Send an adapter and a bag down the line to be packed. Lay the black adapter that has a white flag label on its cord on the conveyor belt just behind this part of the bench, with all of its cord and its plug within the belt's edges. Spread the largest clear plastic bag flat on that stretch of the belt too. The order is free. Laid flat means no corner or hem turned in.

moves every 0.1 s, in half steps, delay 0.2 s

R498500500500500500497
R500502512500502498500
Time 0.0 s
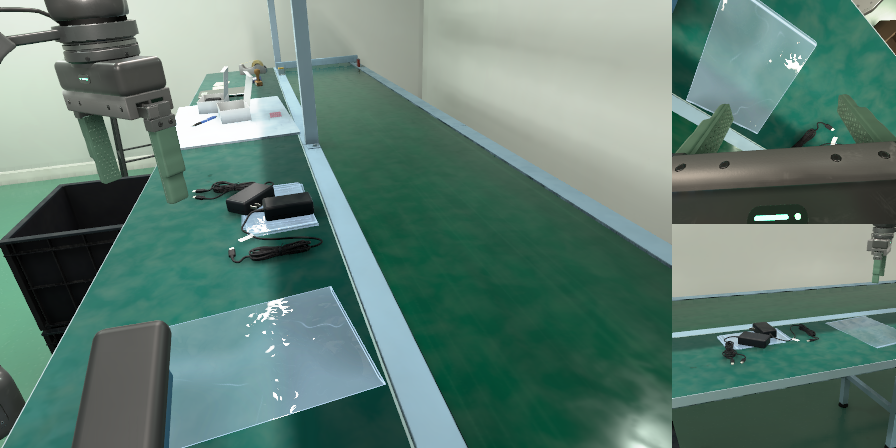C527 R445541359500600500418500558110e363440349

R501508530500508496488
R504518554502514492500
R507526576504518488493
R508530590504522488500
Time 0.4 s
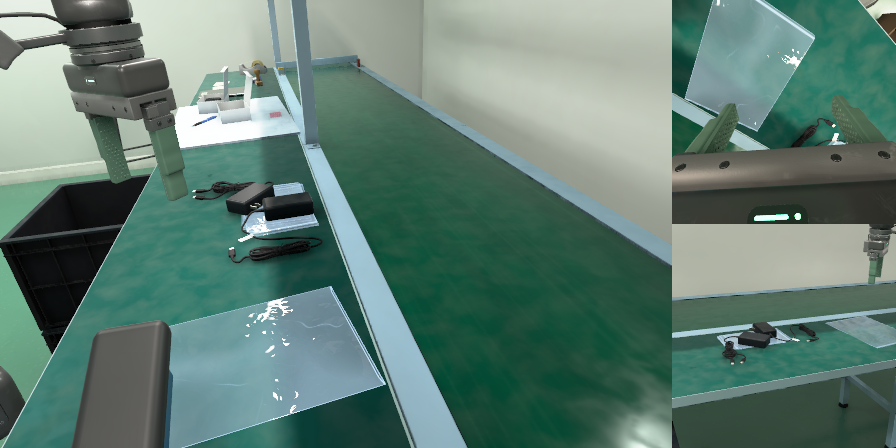C527 R445542363502600500421502561098e364440350

R508532600507524486494
R510532604507526484500
R510532604509526484495
R510534606511526486500
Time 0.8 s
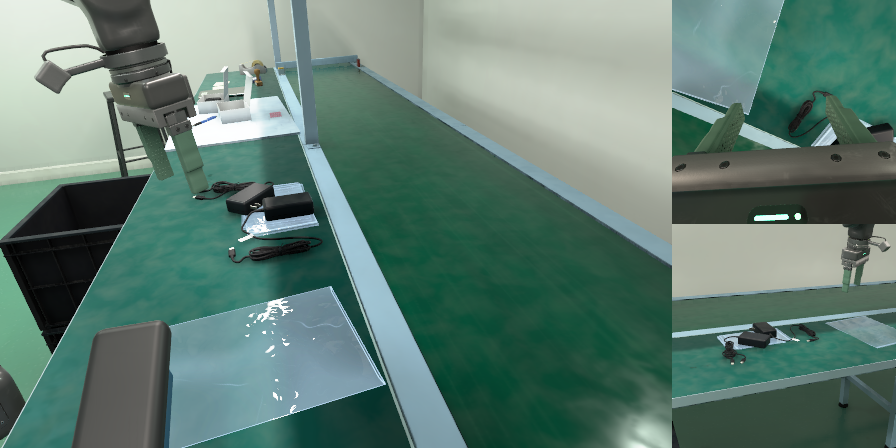C527 R448550387514599502435507576085e368441357

R508534606511526486497
R510532604511526484500
R510532604511526484500
R510532604513524487500
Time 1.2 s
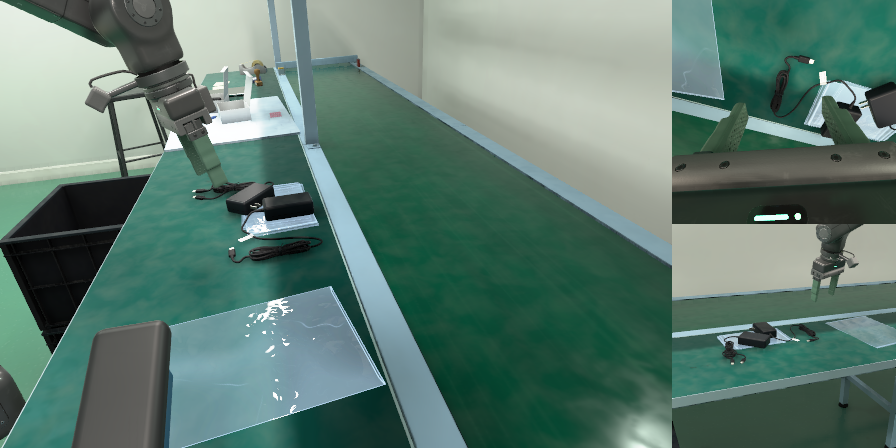C527 R450558410525597505452508587077e374444368

R510532604513524487500
R510530598513524487500
R508528592512520489500
R507522572512516491500
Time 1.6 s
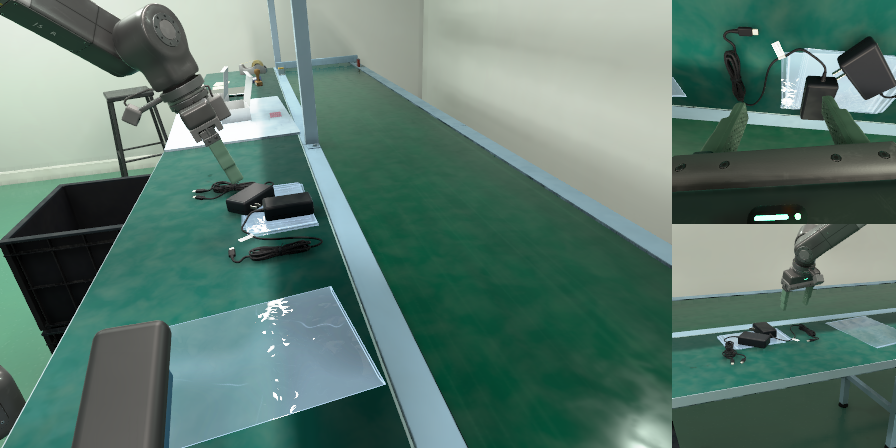C527 R452565432536593506470505595077e380450383

R504514548508512492500
R501506526
R500502508502502498500
hold
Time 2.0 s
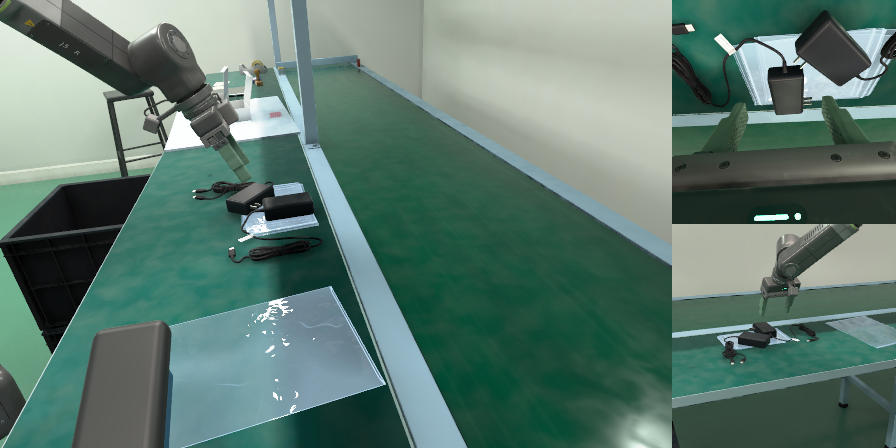C527 R453569444541591508479501598077e382454391

R500498498
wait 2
R500498498
R500496496
hold
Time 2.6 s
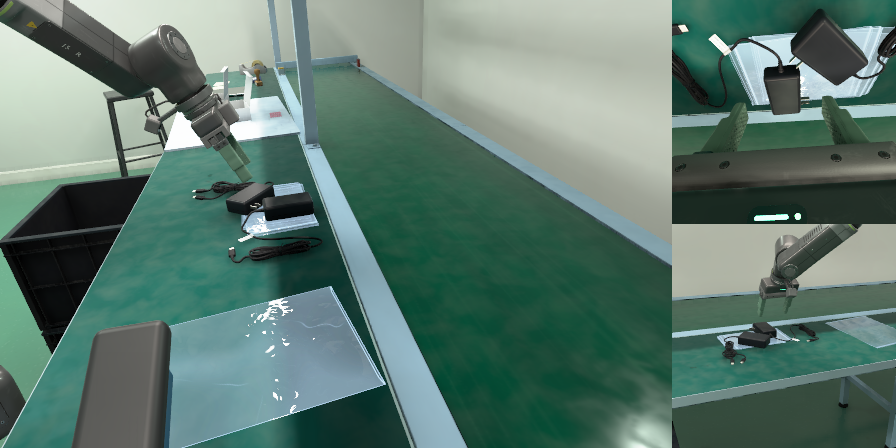C527 R454569445542591508480500598077e382454392

hold
hold
R508510500
R520524503
R532538507500498500500
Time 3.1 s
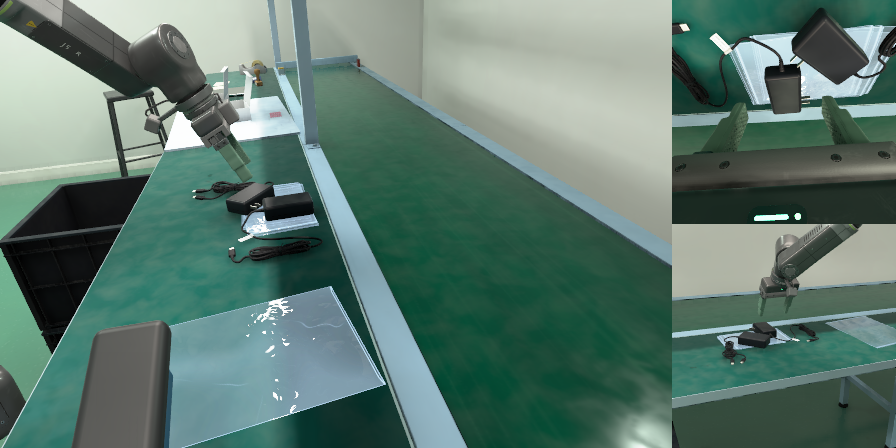C527 R454569444542591508480500598077e382454391

R540546508
R540550506
R534548505
R526542505
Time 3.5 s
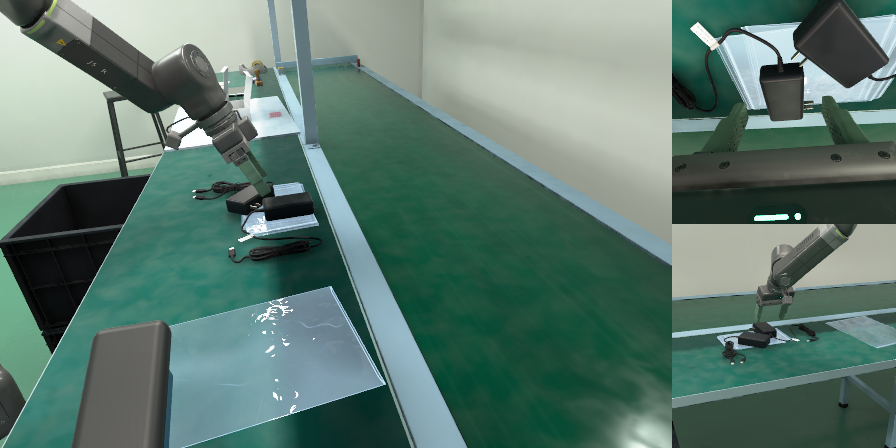C527 R462578446541591509479501598077e388459397

R522538505
R516532503
R510524500
R504510500
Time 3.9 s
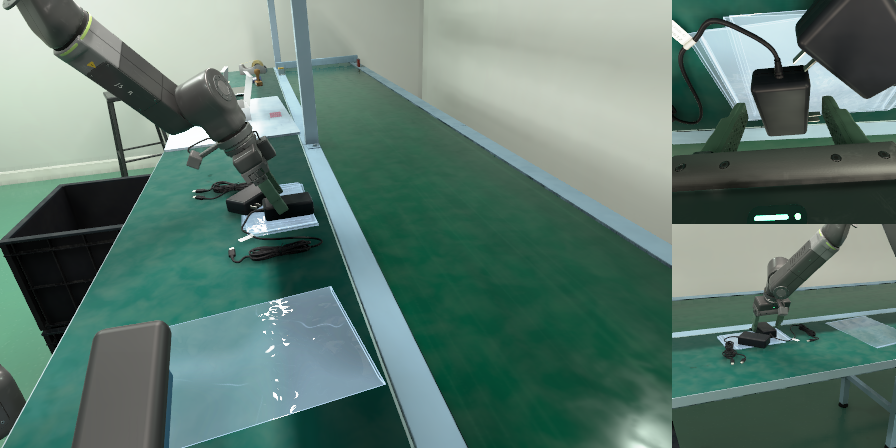C527 R468589447541591508479501598077e397467403

R500502500
R500498500
R500498500500500500460
R500498498500500500460
R498498498502500500460
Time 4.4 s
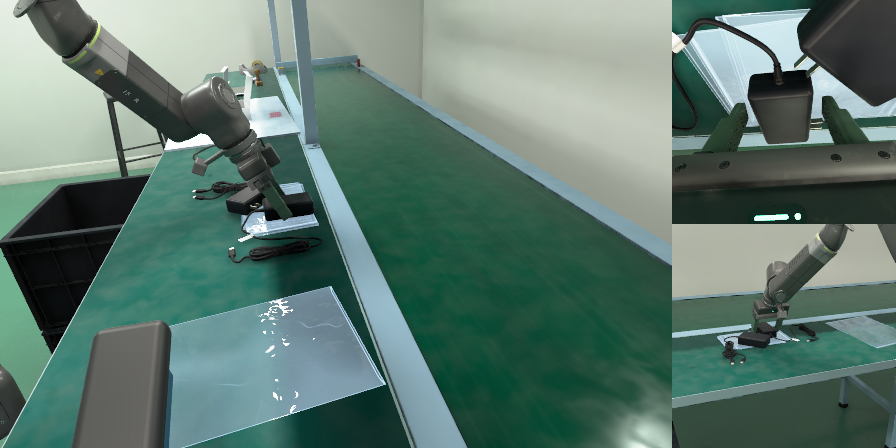C527 R469590447541591509479500598077e398468404

hold
R498498500500500500469
hold
hold
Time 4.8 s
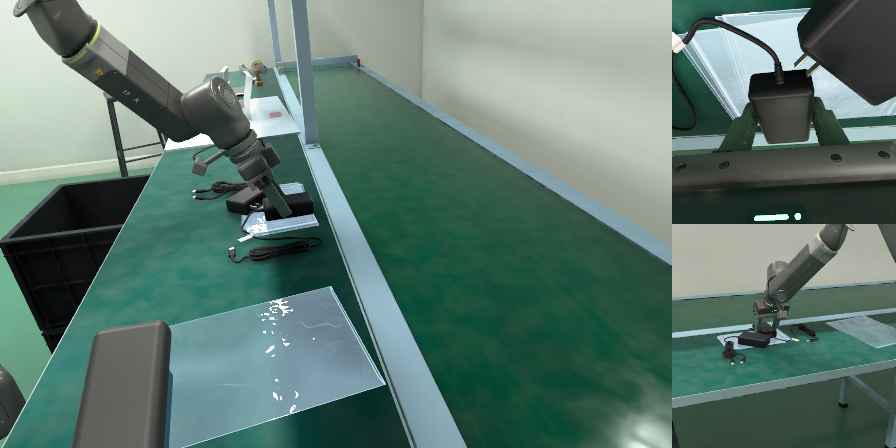C527 R469590447541591509479500598053e398468404

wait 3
R500484498
R502466498
R510446500500498500500
R522436503
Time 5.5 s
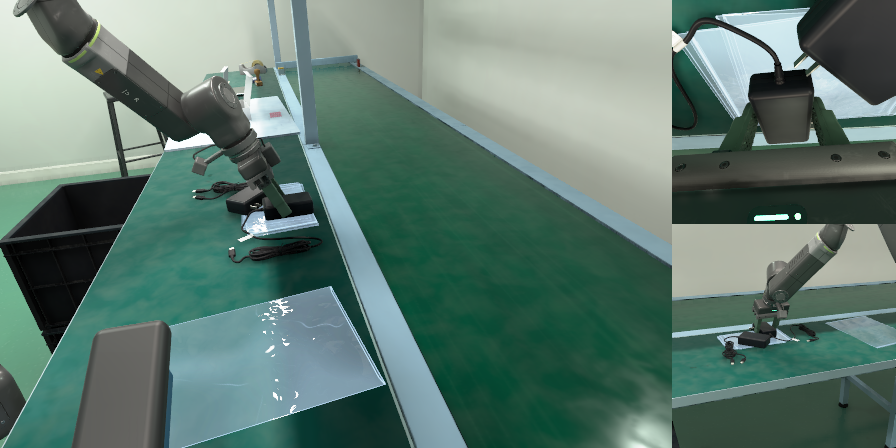C527 R469589447541591509479500598053e397468403

R542446506500498500500
R556466508500496500500
R550482508
R532488505500498498500
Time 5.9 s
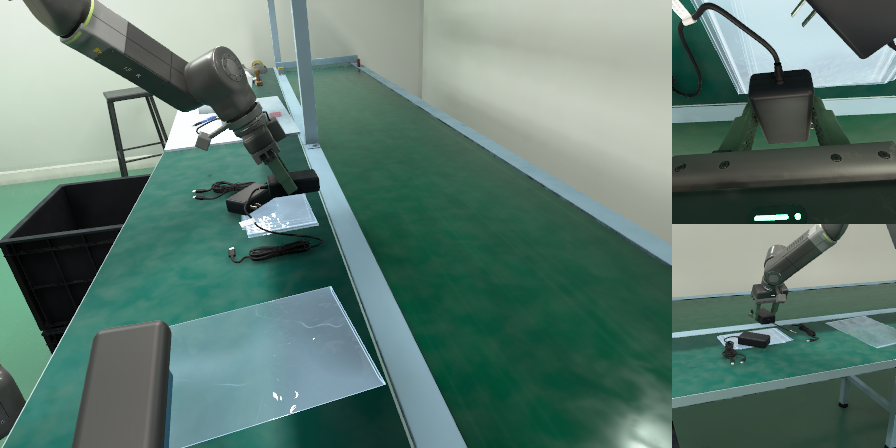C527 R476577448541591510477500597053e397465399

R514494503
hold
hold
hold
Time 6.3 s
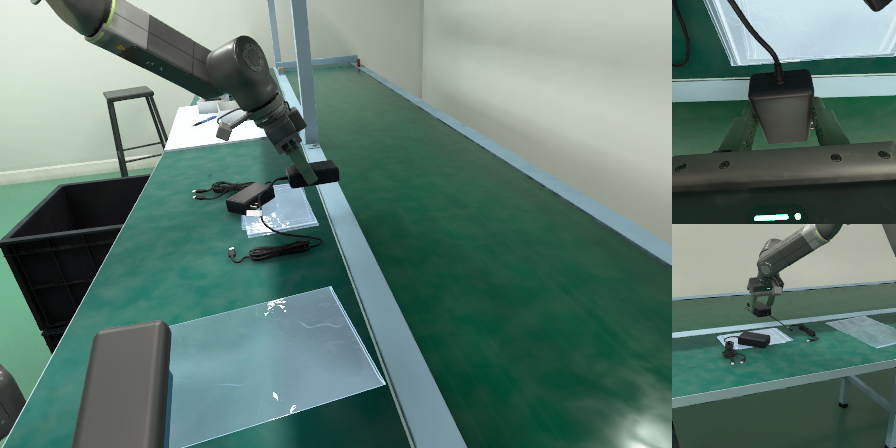C527 R482575450541591510476500597053e399466399

hold
hold
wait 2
R516498503500498500500
R538498506
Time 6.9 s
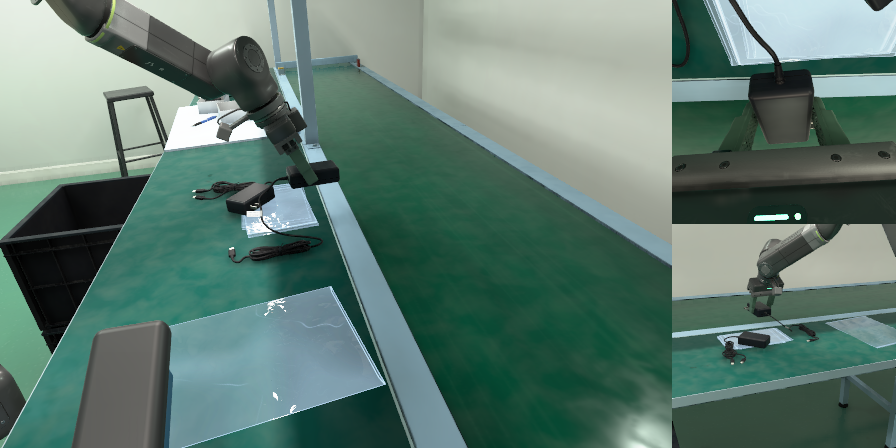C527 R482575450541591510476500597053e399466400

R566502509500496500500
R586504514500494500500
R597504516500492498500
R601502516500492498500
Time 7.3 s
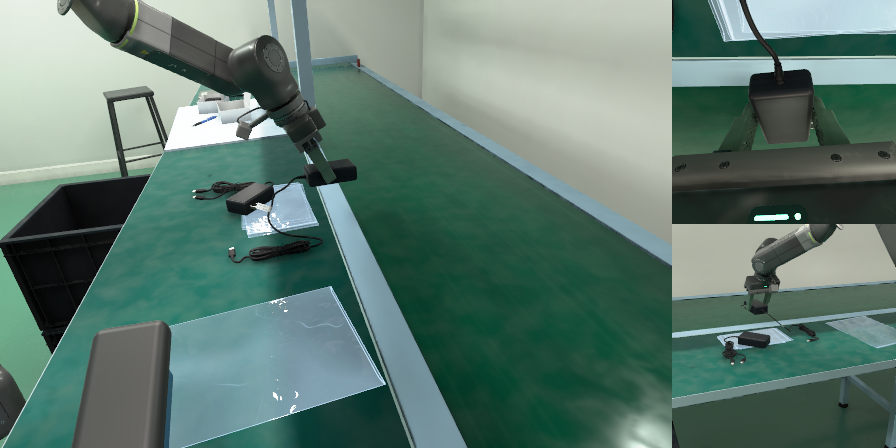C527 R493576451540591511473500596053e404470401

R602502514500494498500
R601502516500494498500
R599504516502494498500
R594510514502494498500
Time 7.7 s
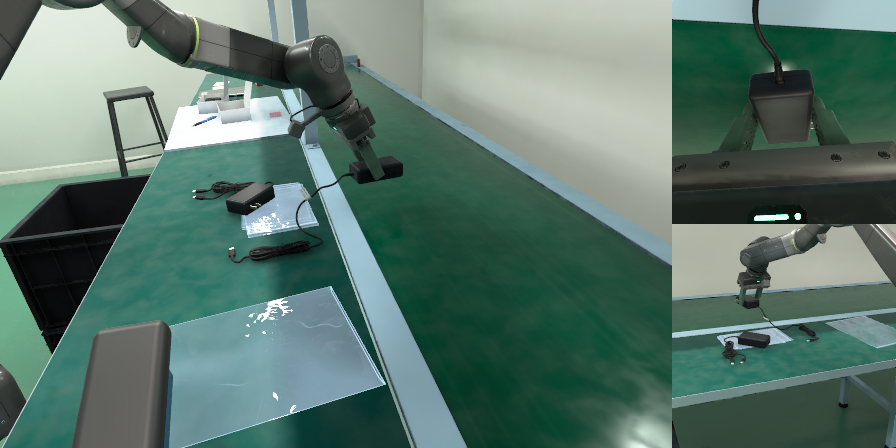C527 R516577455540591513468501595053e417484404

R570524511500494498500
R544536508
R520538505
R506536502
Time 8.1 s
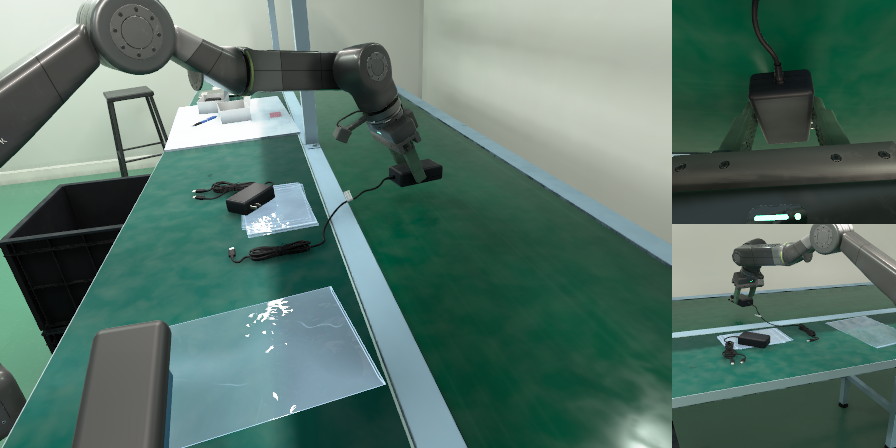C527 R534582458539591515464500593053e430504407

R500530500
R498526500502500500522
R496514500
hold
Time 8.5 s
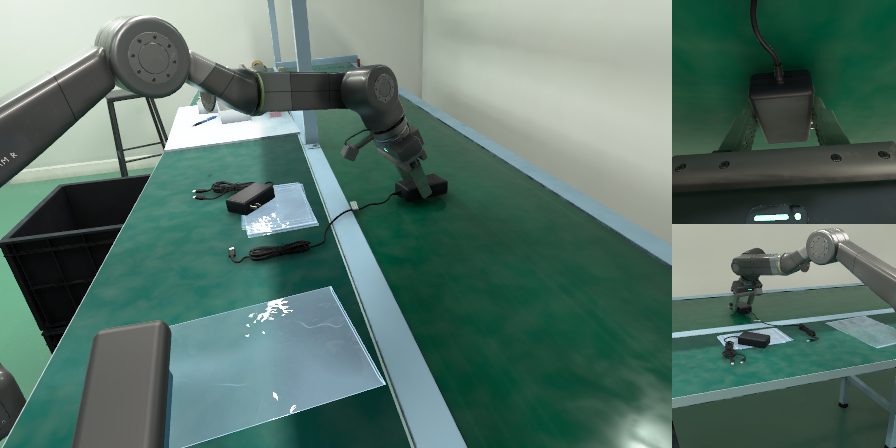C527 R536590458540591515464500593053e433512408

hold
hold
hold
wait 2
R498498498
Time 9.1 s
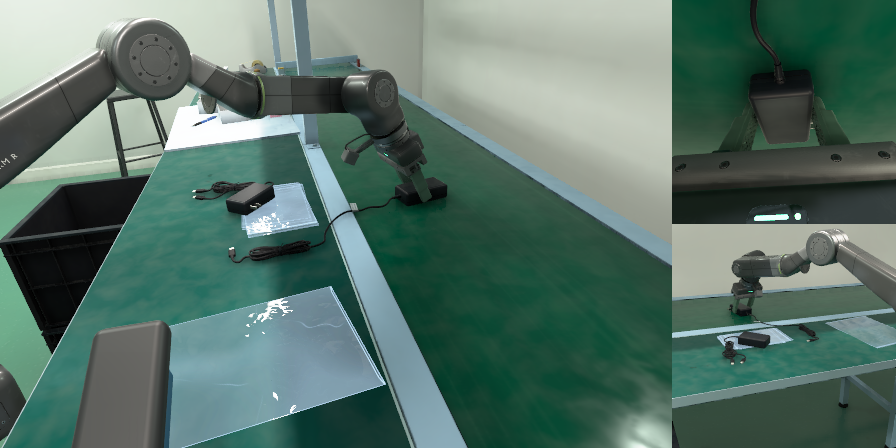C527 R535592458539591516464500593054e433513408

hold
hold
hold
R490480498
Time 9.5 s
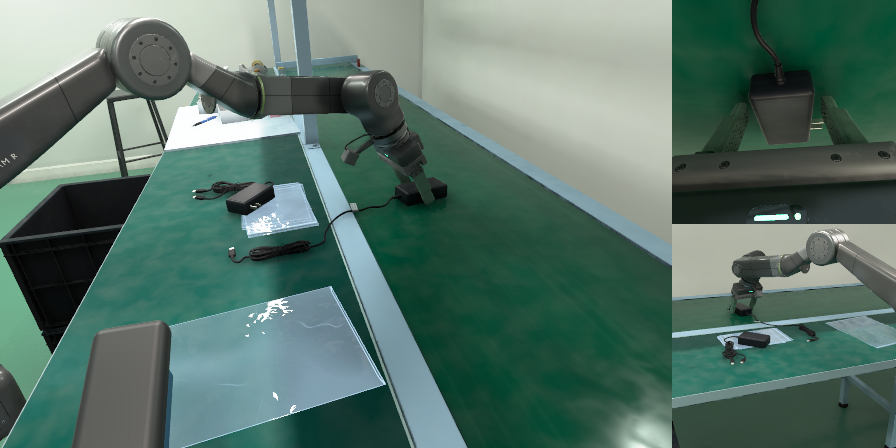C527 R535592458539591516464500593075e433513408

R480460493
R467440485
R453432476498500500497
R435440463498502502500
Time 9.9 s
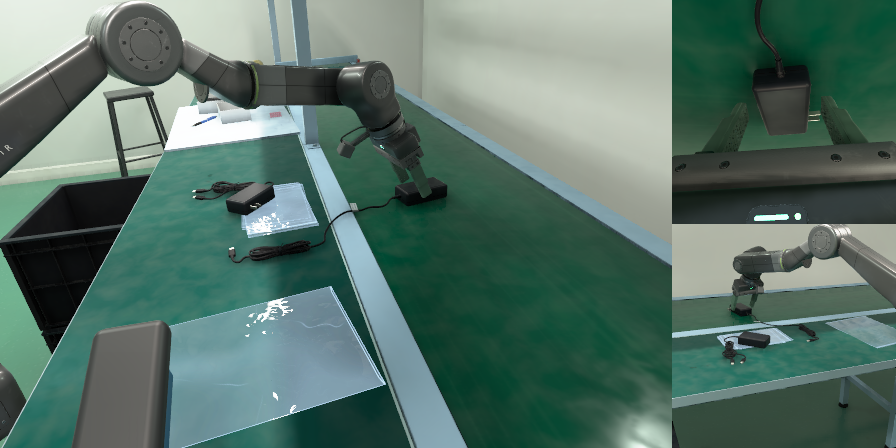C527 R532585456539591516464500593075e430504406

R422458451500504504493
R416476443500506504500
R412488440498508504490
R412496440498508504500
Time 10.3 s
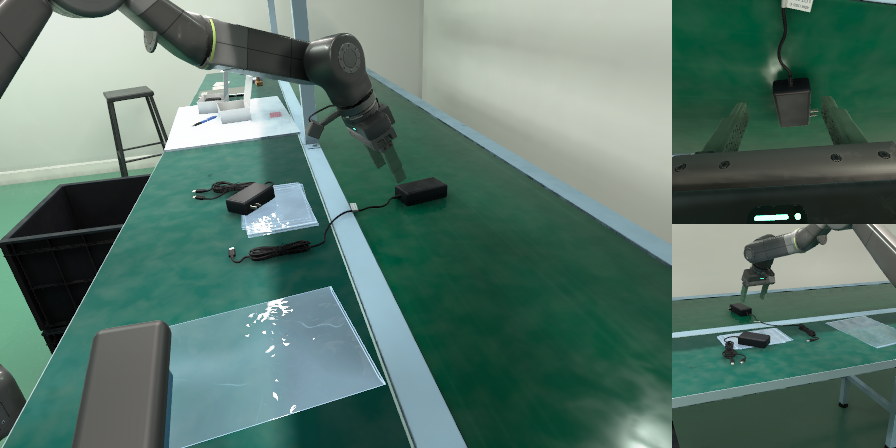C527 R518575448539591515466499594075e422487401

R412496438500506504500
R413494436500506504500
R412494438498506504500
R412494440498506504493
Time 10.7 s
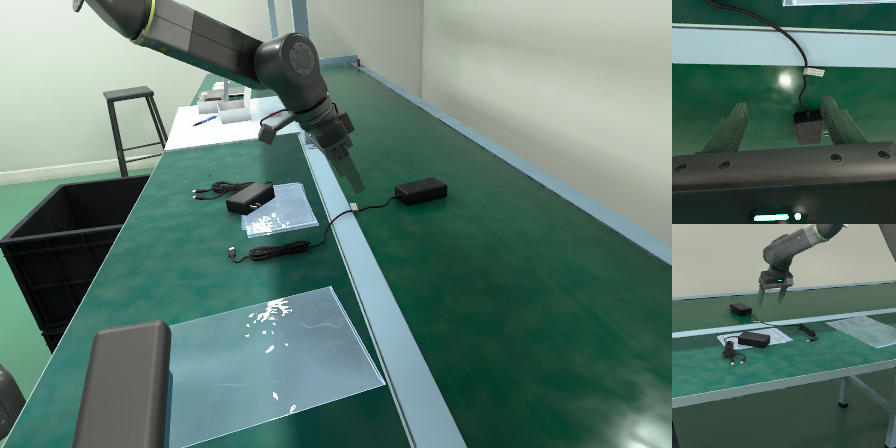C527 R497574433537592512471499596065e408467391

R412494438498508504489
R412494438498508504500
R414494440498506504497
R420494443498506504500
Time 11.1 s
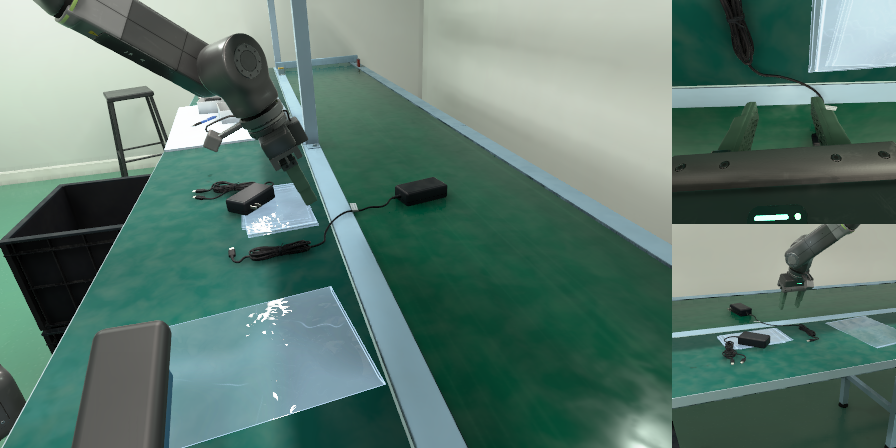C527 R478573420535593509477500597054e397456384

R428496449500506502500
R446498462500504502500
R463498474
R483498487498502502500
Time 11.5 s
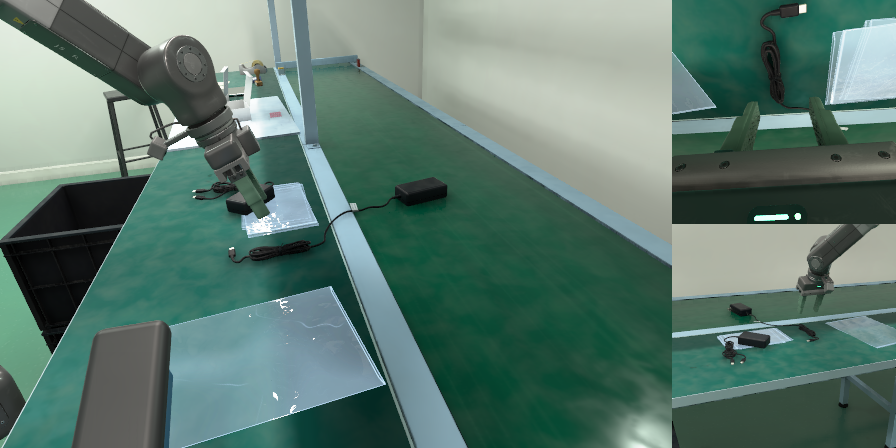C527 R463572410534594507480500598051e389451378

R494498496
R498500500500500500500
hold
hold
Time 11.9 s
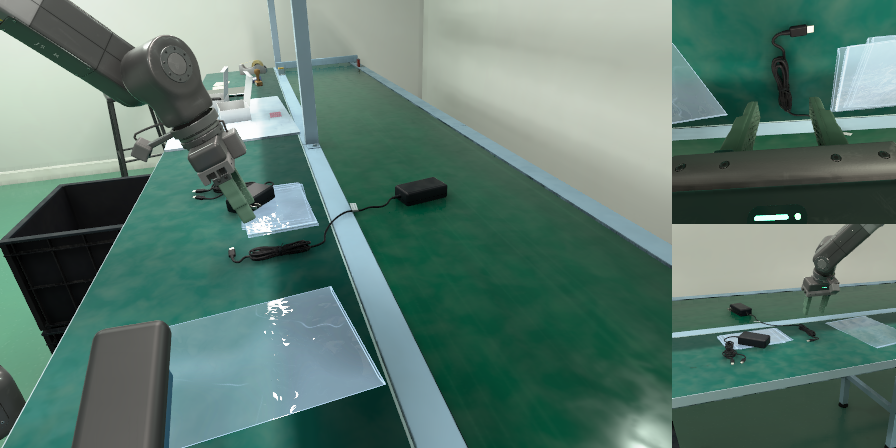C527 R460572408534594506481500598051e386449376

R510514500
R522530503500498500500
R534548505500496500500
R538556506500494500500
